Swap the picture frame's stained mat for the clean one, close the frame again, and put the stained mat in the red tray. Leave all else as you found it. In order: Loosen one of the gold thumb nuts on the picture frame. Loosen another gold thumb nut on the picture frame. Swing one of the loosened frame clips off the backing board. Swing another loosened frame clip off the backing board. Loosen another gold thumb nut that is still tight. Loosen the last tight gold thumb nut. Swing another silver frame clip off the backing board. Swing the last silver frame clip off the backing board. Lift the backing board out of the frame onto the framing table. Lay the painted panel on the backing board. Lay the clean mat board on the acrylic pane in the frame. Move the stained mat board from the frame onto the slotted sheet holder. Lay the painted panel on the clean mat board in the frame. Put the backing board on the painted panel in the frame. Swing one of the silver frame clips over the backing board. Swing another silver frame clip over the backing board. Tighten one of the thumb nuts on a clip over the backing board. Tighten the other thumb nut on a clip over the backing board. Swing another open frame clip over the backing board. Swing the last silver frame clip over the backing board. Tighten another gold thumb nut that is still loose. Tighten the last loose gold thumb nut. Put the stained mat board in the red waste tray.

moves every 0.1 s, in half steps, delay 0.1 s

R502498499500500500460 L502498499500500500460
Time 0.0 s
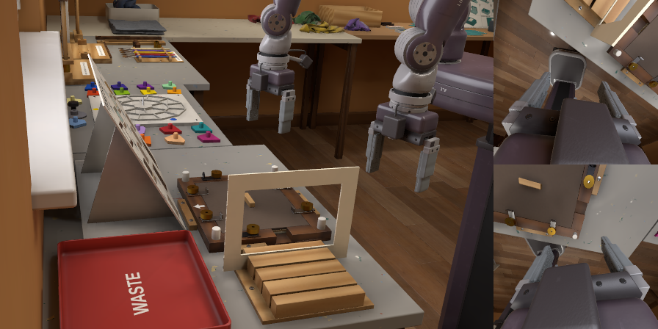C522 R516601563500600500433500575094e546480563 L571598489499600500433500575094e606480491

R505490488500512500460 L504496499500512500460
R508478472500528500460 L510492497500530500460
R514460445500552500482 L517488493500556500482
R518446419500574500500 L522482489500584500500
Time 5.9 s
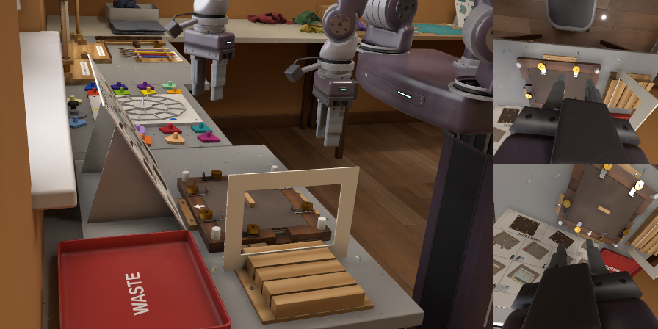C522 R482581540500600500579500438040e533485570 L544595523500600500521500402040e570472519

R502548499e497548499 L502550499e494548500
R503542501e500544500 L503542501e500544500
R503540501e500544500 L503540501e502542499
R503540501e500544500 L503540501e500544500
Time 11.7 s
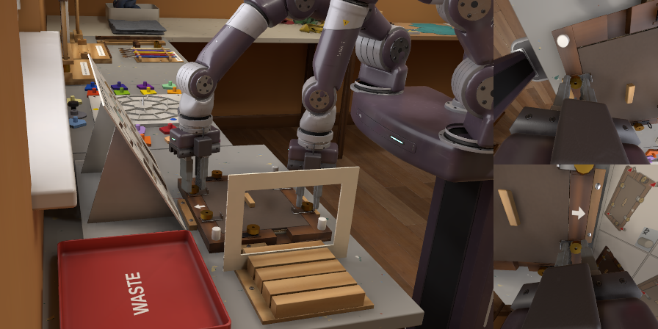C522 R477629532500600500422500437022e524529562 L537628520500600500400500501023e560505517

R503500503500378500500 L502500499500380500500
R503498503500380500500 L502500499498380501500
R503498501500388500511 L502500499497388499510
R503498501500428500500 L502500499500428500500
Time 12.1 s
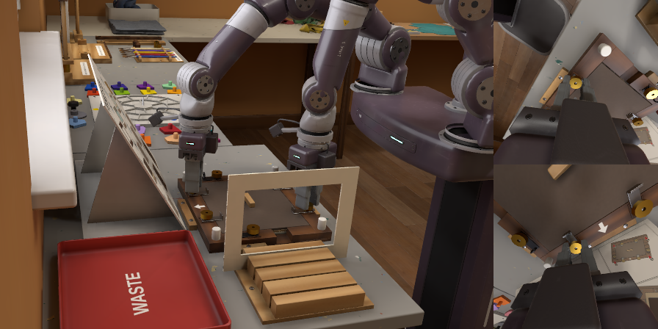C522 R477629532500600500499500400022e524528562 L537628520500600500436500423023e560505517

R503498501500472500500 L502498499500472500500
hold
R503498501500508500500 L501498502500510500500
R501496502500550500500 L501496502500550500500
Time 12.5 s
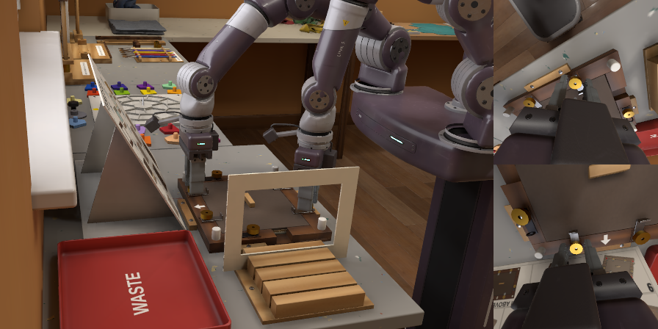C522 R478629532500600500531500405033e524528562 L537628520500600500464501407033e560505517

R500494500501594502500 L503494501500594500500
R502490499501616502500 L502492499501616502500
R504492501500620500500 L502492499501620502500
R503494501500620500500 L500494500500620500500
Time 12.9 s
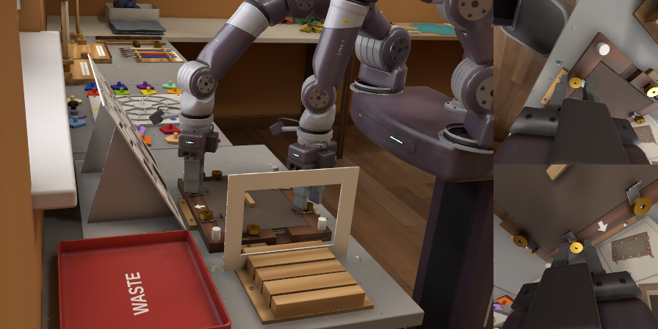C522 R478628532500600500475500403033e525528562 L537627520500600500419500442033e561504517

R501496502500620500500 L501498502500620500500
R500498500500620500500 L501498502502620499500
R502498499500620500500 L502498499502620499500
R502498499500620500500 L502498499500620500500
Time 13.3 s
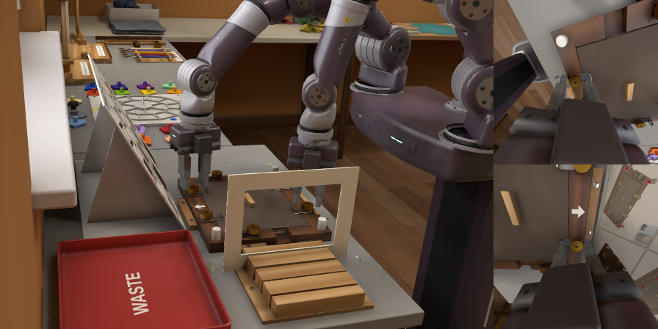C522 R478627532500600500409500458033e525527562 L537627520500600500403500526033e561504517

R503498501500620500500 L503498501500620500500
R503500501500620500500 L503498501500620500500
R503498501500620500500 L500500500500620500500
R502498499500620500500 L500500500500620500500
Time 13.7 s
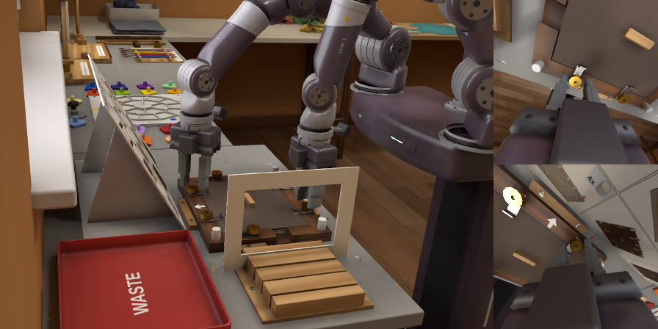C522 R478627532500600500410500544033e525528562 L537626520500600500459500591033e562504517

R502498499500620500500 L502498499502620499500
R503498501500620500500 L503498501502620499500
R501498502500620500500 L503498501500620500500
R501498502498620501500 L503498501500620500500
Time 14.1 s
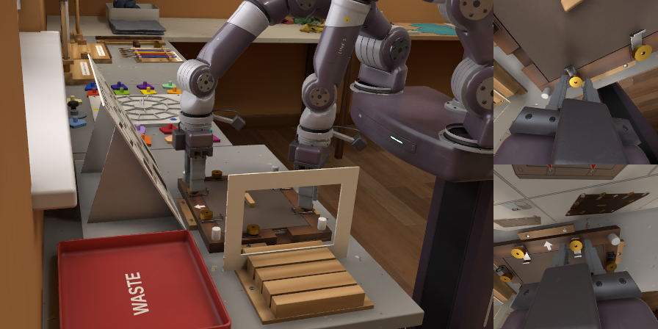C522 R478627532500600501477499597033e525528562 L537627520500600500544500590033e561504517

R502498499498620501500 L502498499500620500500
R502498499500620500500 L500500500500620500500
R502498499500620500500 L500500500500620500500
R503500501500620500500 L503500501502620499500
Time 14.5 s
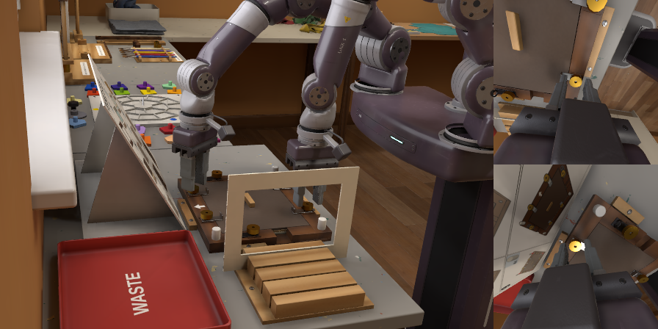C522 R478627532500600500561500579033e525528562 L537627520500600500597500522033e561504517

R503502501500620500500 L503502501502620499500
R501504502500620500500 L503504501501620502500
R500504500500620500500 L502504499501620502500
R502504499500620500500 L502504499500620500500
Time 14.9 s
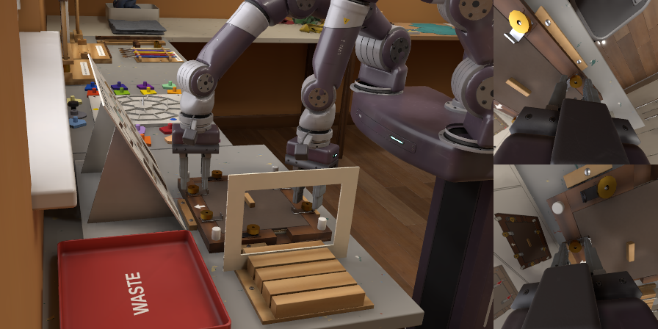C522 R478628532500600500600500503033e524528562 L537627520500600500579500439033e561504517

R503502501500612500500 L502502499502612499500
R503500501500572500500 L503500501502572499500
hold
R502498499501504502500
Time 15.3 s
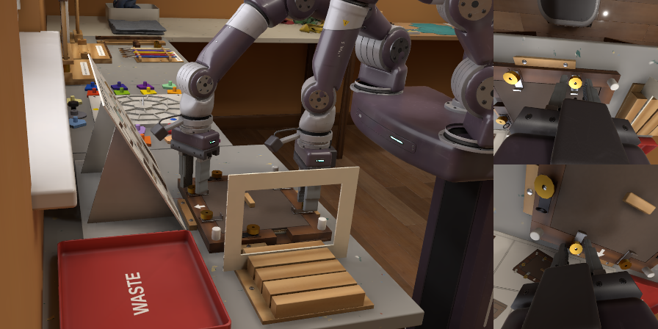C522 R478629532500600500576499434033e524529562 L537628520500600500517500401033e561505517

hold
hold
R503498501500500500467 L502500499500500500467
hold
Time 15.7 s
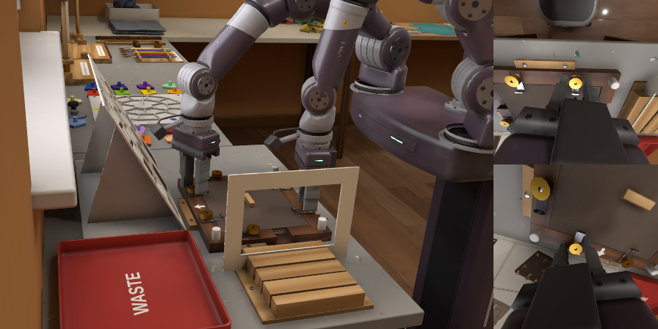C522 R478629532500600500574500433033e524529562 L537628520500600500515500401033e561505517

hold
hold
R502498499500490500500 L501498502498492501500
R502498499500450500500 L501498502498452501500
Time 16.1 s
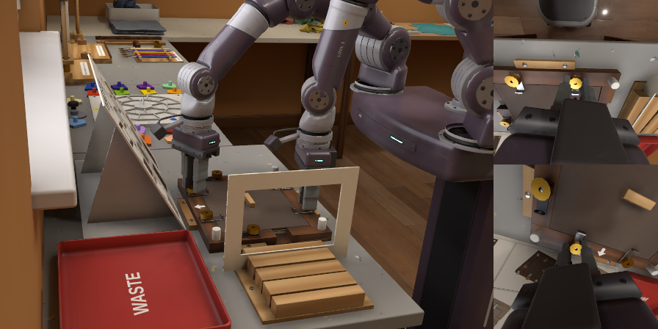C522 R478629532500600500574500433022e524529562 L537628520500600500515500401023e560505517

R502498499500406500500 L501498502500406500500
R502498499500384500500 L501498502500382500500
R502498499500378500500 L501498502498378501500
R504498499500378500500 L501498502498380501500
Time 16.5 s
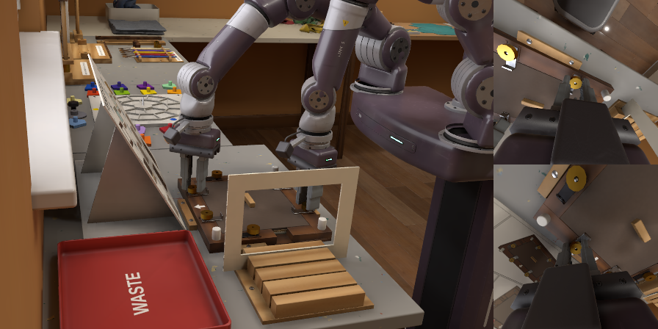C522 R477629532500600500599500483022e524529562 L537628520501600500565500424023e561505517

R504498499500380500500 L501498502498380501500
R504498499499378498500 L500498500499378503500
R504498501499378498500 L500498500499378503500
R506498500500378500500 L500498500501378502500
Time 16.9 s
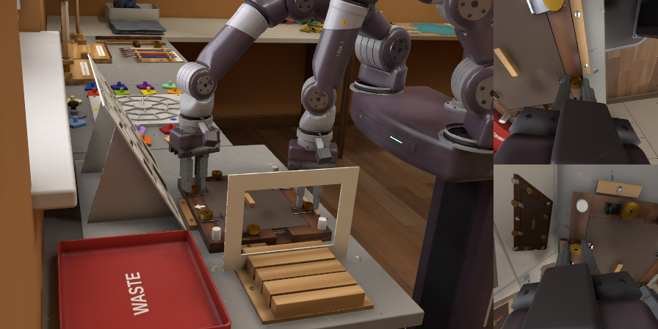C522 R477629532500600500575500566022e524529562 L537628520500600500600500503023e561505517

R506498500500378500500 L500498500500380500500
R506498500499378498500 L500498500498380501500
R507498502501380497500 L500498500498380501500
R507498502502380499500 L500498500498380501500
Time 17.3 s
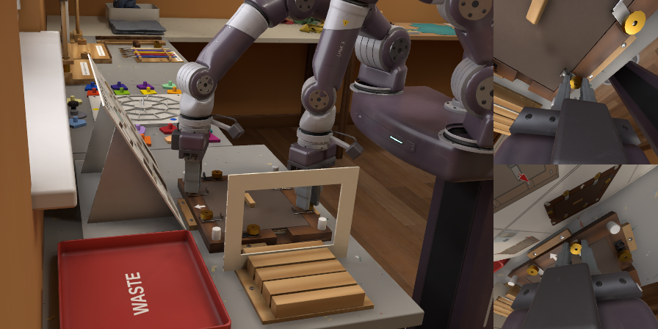C522 R477629532500600500496500600022e524529562 L537628520500600500561500579022e561505517

R505498503502378499500 L500498500498380501500
R505498503502378499500 L500498500498380501500
R505498503502378499500 L500498500498380501500
R506498505502378499500 L500498500496380501500
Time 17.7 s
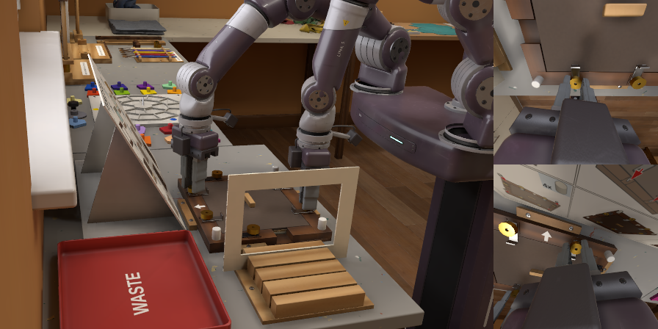C522 R477629532500600500420500561022e524529562 L537628520501600501477500597022e561505517

R504498505502378499500 L500498500496380501500
R503498503502380499500 L500498500498380501500
R503498503500380500500e499506498 L500498500498380501500e492498501
R503498503500378500500 L500498500498380501500
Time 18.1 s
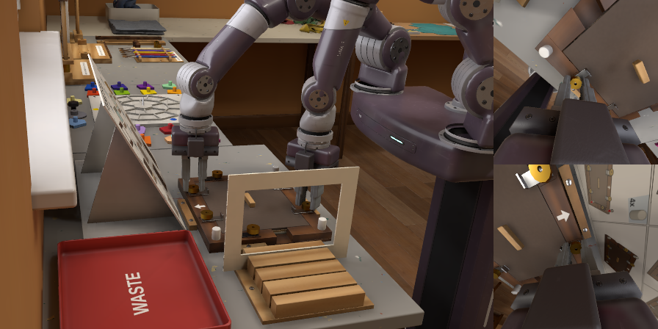C522 R478629532500600500403500477022e524529562 L537628520500600500410500544022e561505517

R501498504500378500500 L501498502498380501500
R501498502500378500500 L501498502498378501500
R501498502500380500500 L501498502498380501500
R501498502500380500500 L501498502498380501500
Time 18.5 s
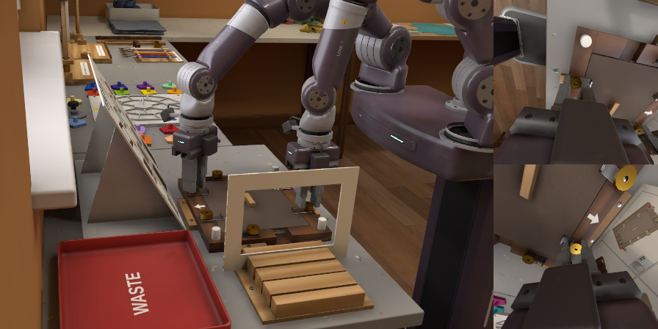C522 R478629532500600500457500410022e525529562 L537628520501600500409501458022e560505517

R500498500498388501511 L501498502498388501511
R500498500498430501500 L501498502499428503500
R503498501500474500500 L503500501
R503498501 L504500499500496500500
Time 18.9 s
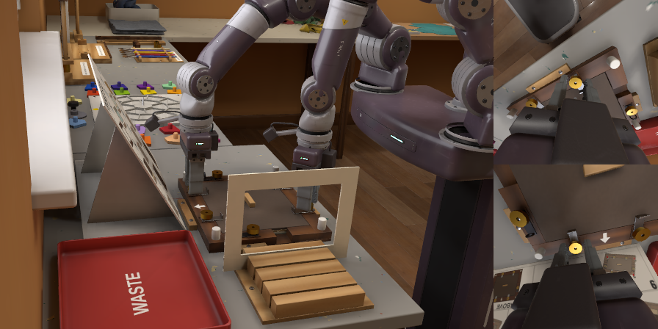C522 R478629532500600500529500404033e525529562 L537628520500600500462500408033e560505517

R503498501500508500500 L504498499500508500500
R503496501500550500500 L502496499500550500500
R503492501500594500500 L503494501500594500500
R502490499500616500500 L501492502502616499500
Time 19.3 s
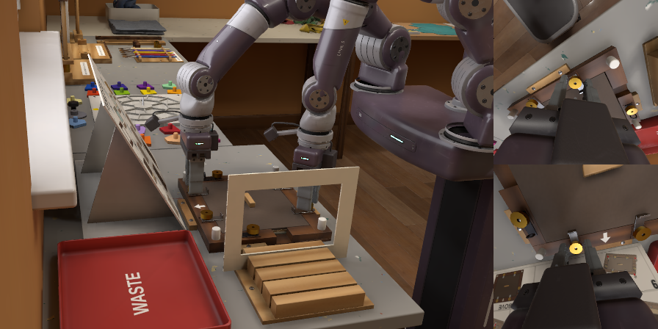C522 R478628532500600500517500401033e525529562 L537628520500600500450500413033e560505517

R502492499500620500500 L503492501502620499500
R503494501502620499500 L502494499500620500500
R501498502502620499500 L502496499500620500500
R500498500500620500500 L501498502500620500500
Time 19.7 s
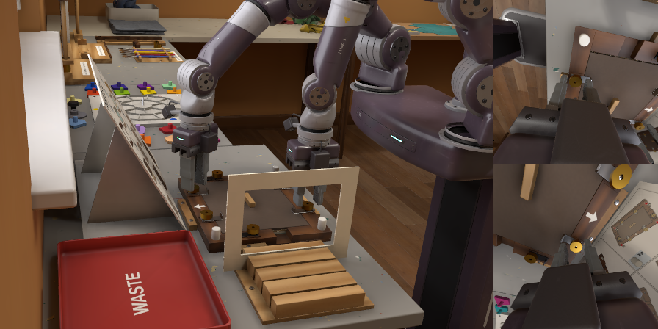C522 R478627532500600500436500423033e525528563 L537627520500600500402500482033e561504517

R502498499500620500500 L501498502502620499500
R503498501500620500500 L502498499502620499500
R503498501500620500500 L502498499500620500500
R503498501500620500500 L503500501500620500500
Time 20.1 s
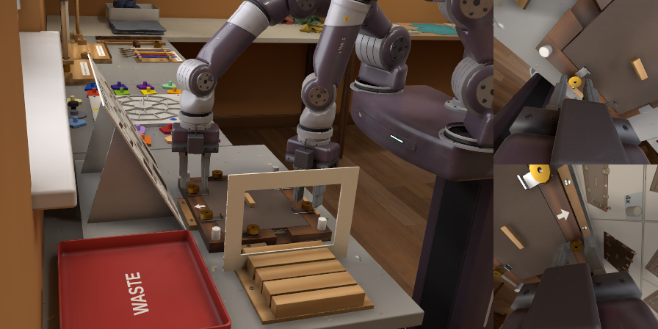C522 R478627532500600500400500501033e525528563 L537626520500600500424500564033e561504517

R503498501500620500500 L501500502500622500500
R502498499500620500500 L500498500502620499500
R502498499500620500500 L502498499502620499500
R502498499500620500500 L502498499500620500500
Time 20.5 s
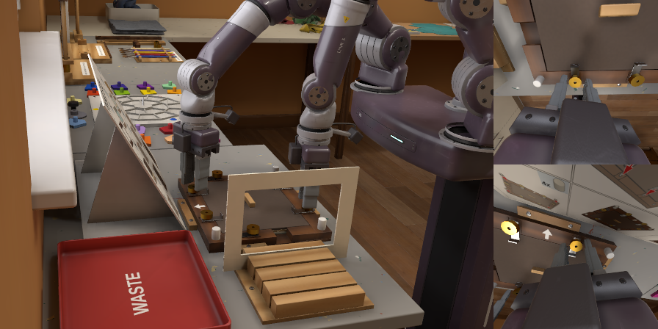C522 R478627532500600500437500578033e525528563 L537626520500600500502500600033e561504517

R503498501500620500500 L503498501500620500500
R501498502500620500500 L503498501500620500500
R501498502500622500500 L502500499502620499500
R502498499500622500500 L500500500502620499500
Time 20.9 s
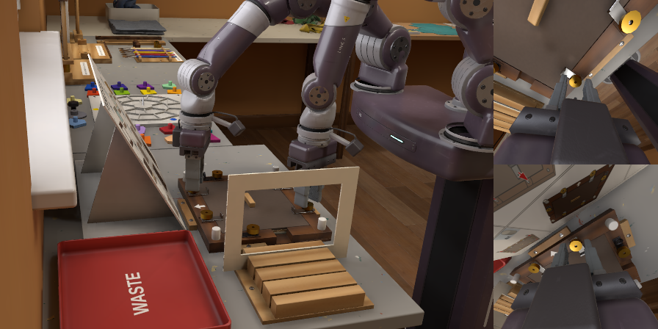C522 R478627532500600500521500598033e525528563 L537626520500600500578500562033e561504517

R502498499500620500500 L501498502501620502500
R502500499500620500500 L503500501501622502500
R503502501500620500500 L503502501500620500500
R503504501500620500500 L502504499500620500500
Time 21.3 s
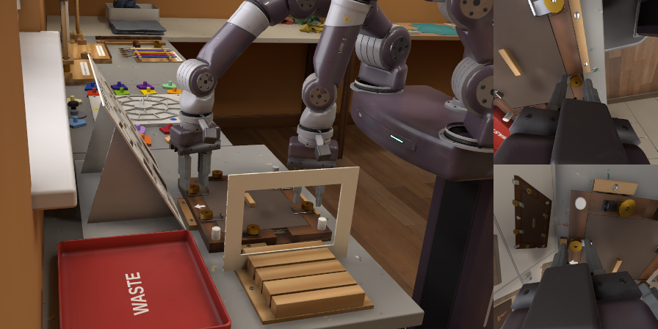C522 R478627532500600500589500545033e525528562 L537627520500600500598500478033e561504517

R501504502500620500500 L502504499502620499500
R500504500501620502500 L502504499502620499500
R502502499501612502500 L503502501500612500500
R503500501500572500500 L503500501501572502500
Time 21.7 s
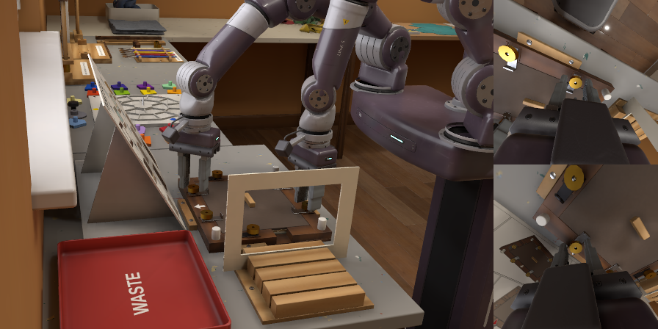C522 R478628532500600500592500460033e525529562 L537628520500600500545500411033e560505517

L501498502501526502500
Re497492497
hold
R502498499
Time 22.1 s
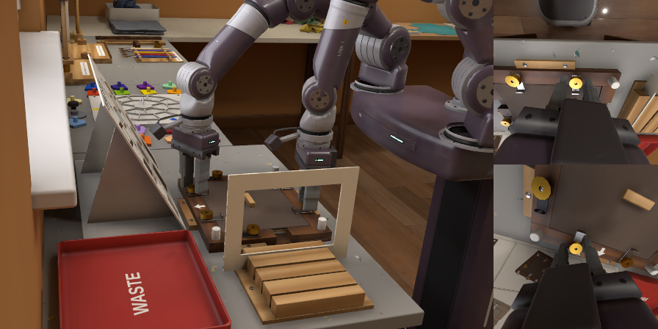C522 R478629532500600500574500433033e524529562 L537628520500600500514500401033e561505517

hold
R503498501501500502467 L502498499500500500467
hold
R503498501500500500500
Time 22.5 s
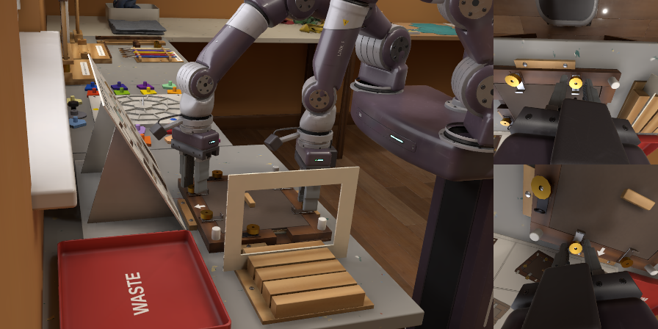C522 R478629532500600500574500433023e524529562 L537628520500600500515500401025e561505517

hold
R502498499500492500500 L502500499500492500500
R502498499500452500500 L502498499500450500500
R502498499500406500500 L502498499500406500500
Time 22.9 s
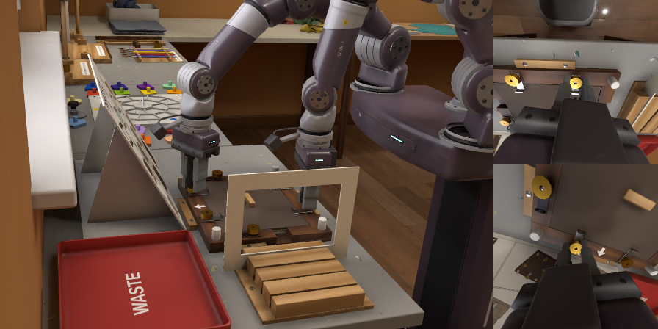C522 R478629532500600500576500435022e524529562 L537628520500600500517500401022e560505517

R502498499500384500500 L503498501498384501500
R503498501500380500500 L501498502498382501500
R503498501500380500500 L501498502500380500500
R502498499499380498500 L501498502500380500500
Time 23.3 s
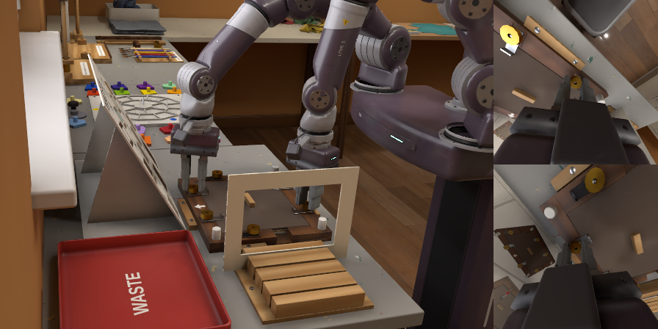C522 R478629532500600500600500506022e524529562 L537628520500600500581500441022e561505517

R502498499499380498500 L501498502500380500500
R503498501500380500500 L501498502500380500500
R503498501500380500500 L501498502500380500500
R503498501499380498500 L499498503498378501500
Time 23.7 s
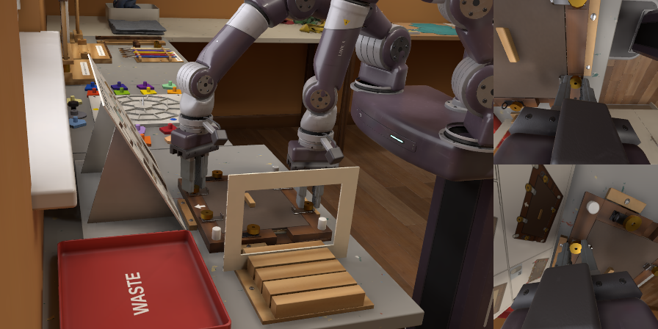C522 R477629532500600500559500581022e524529562 L537628520500600500597500525022e561505517

R503498501499380498500 L498498501497380499500
R503498501500380500500 L498500501500380500500
R503498501500380500500 L498500501501380502500
R503498501500380500500 L498498501499380503500
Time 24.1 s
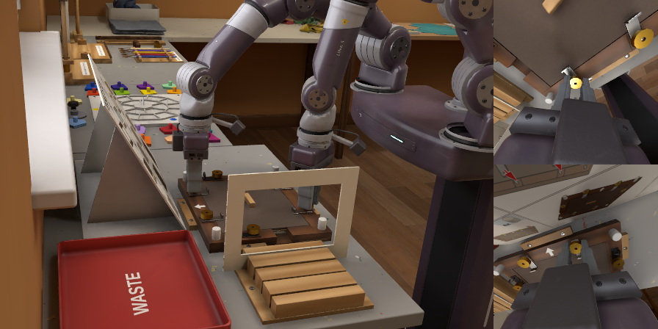C522 R477629532500600500474500597022e524529562 L537628520501600500542500591022e561505517

R503498501500380500500 L498498501499380503500
R503498501500378500500 L498498501498380501500
R503498501500378500500 L498498501498378501500
R503498501500380500500 L497498499498380501500
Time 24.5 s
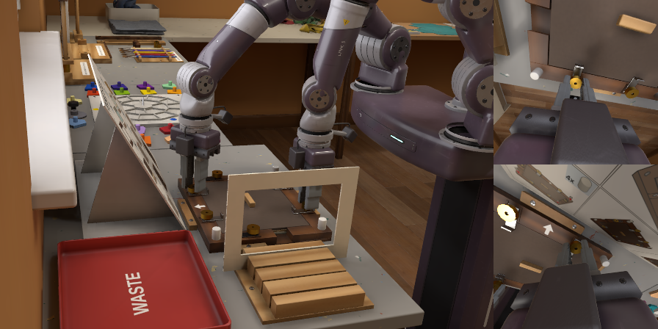C522 R477628532500600500409500541022e524529562 L537628520501600500456500590022e561505517

R503498501500380500500 L497498499498380501500
R503498501500380500500 L499498498496380501500
R503498501500380500500 L500498500496380501500
R503498501500380500500 L500498500498380501500
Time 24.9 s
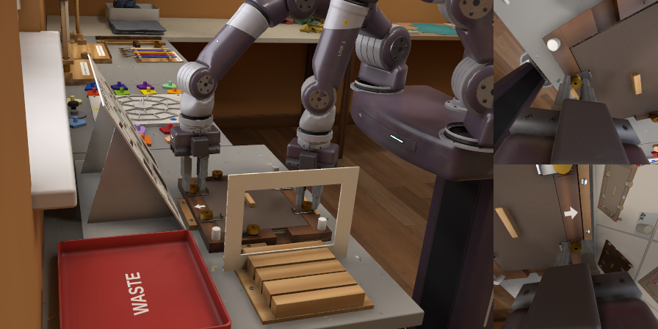C522 R478628532500600500410500455022e524529562 L537628520501600500403501523022e561505517

R503498501500380500500 L500498500498378501500
R503498501500380500500 L500498500498380501500
R503498501500380500500 L500498500498380501500
R503498501500388500511 L502498499498388501511
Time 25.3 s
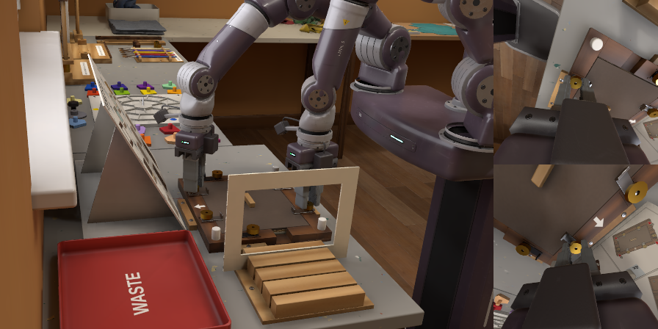C522 R478628532500600500478500402022e524529562 L537628520501600500421501439022e561505517

R503498501500428500500 L502498499498428501500
L503500501
R502498499500496500500
R502498499500508500500 L503498501500508500500
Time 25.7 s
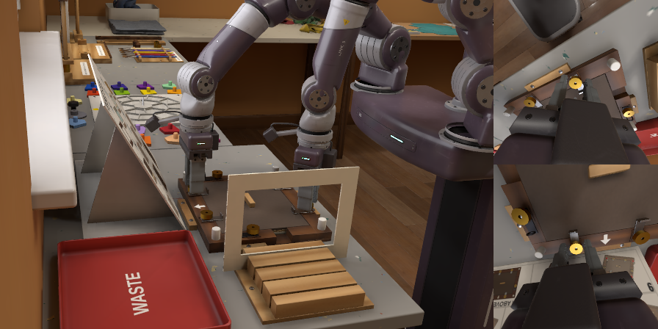C522 R478628532500600500531500405033e524529562 L537628520500600500464500407033e561505517

R500494500500550500500 L502496499500550500500
R501492502500594500500 L502492499500594500500
R503490501500616500500 L501492502500616500500
R503492501500620500500 L501492502502620499500
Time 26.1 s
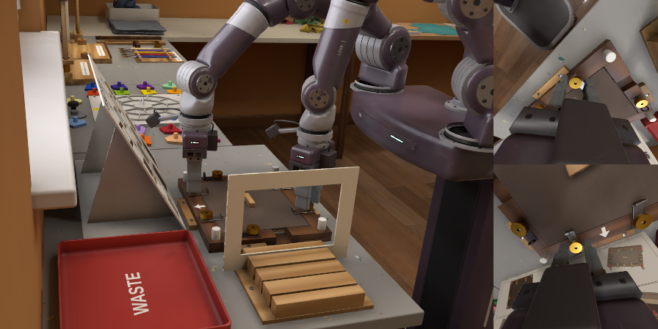C522 R478628532500600500497500400033e525528562 L537627520500600500434500425033e561504517

R502494499500620500500 L502494499502620499500
R502498499500620500500 L502496499502620499500
R502498499502620499500 L502498499500620500500
R503498501502620499500 L503500501500620500500
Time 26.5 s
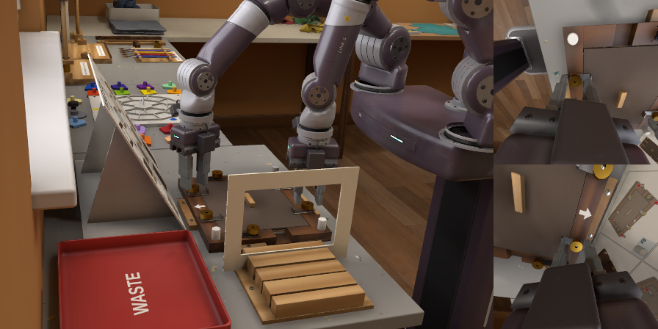C522 R478627532500600500420500439033e525528563 L537626520500600500400500504033e562504517

R501498502500620500500 L503500501502620499500
R501498502500620500500 L502498499502620499500
R502498499500620500500 L500498500502620499500
R502498499500620500500 L501498502500620500500
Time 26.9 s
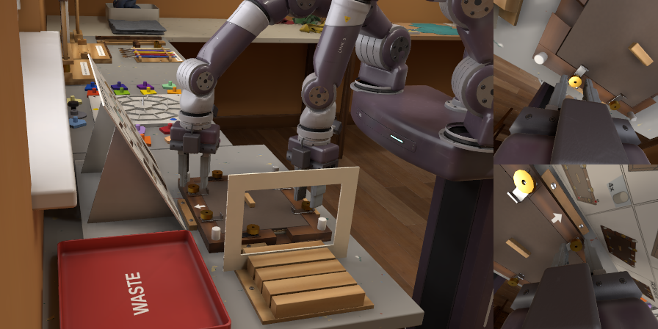C522 R478627532500600500403500523033e525528563 L537626520500600500440500580033e562504517

R503498501500620500500 L503500501500620500500
R503498501500620500500 L502498499500620500500
R502498499500620500500 L502498499502620499500
R502498499500620500500 L502498499502620499500
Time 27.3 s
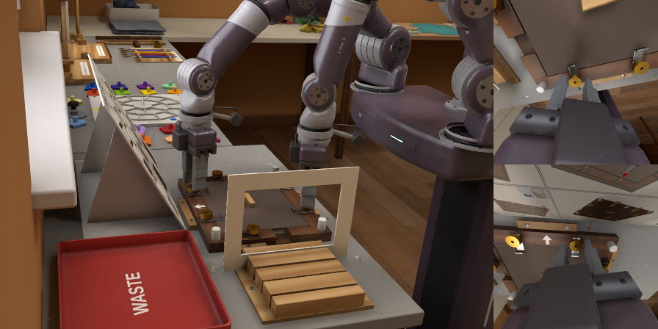C522 R478627532500600500456500590033e525528563 L537626520500600500524500597033e562504517

R503498501500620500500 L503500501500620500500
R501498502500620500500 L501498502501620502500
R501498502500620500500 L501498502500620500500
R502500499500620500500 L502498499500620500500
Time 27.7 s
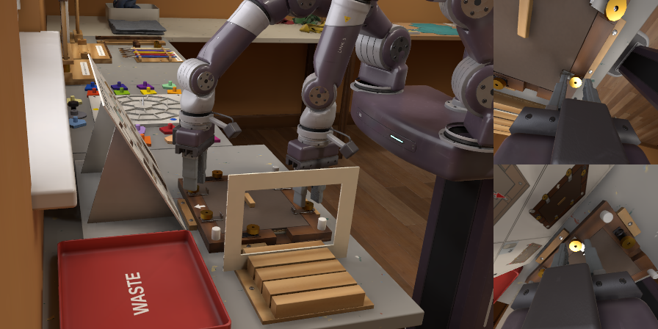C522 R478627532500600500542500591033e525528563 L537626520500600500590500543033e562504517

R502502499500620500500 L502502499502620499500
R502502499500620500500 L502504499502620499500
R501502502500620500500 L503504501500620500500
R503502501500620500500 L501502502501620502500
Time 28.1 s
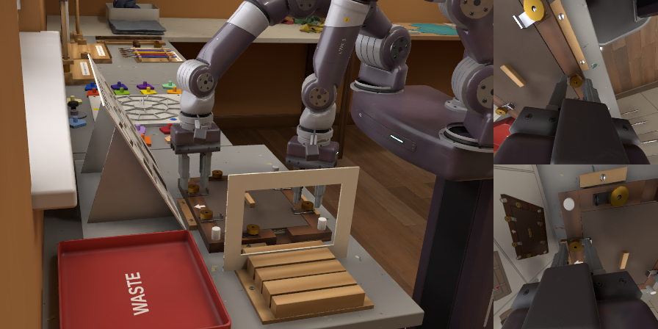C522 R478627532500600500597500525033e525528562 L537627520500600500590500457033e561504517

R503502501500620500500 L501502502503620501500
R502502499501612502500 L502502499502612499500
R500500500501572502500 L502500499500572500500
R503498501500526500500
